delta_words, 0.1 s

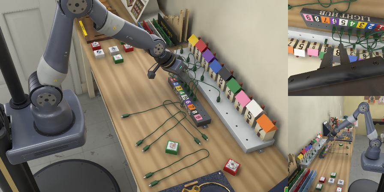R 166 856 979, 59 80 9, -56 33 76, 19. Base. Camera 1848, 0 70 72, 100 0 0

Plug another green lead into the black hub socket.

R right 2 up 10 near 15 tipnear 8 ccw 4 tipleft 2 open 3 B500500500
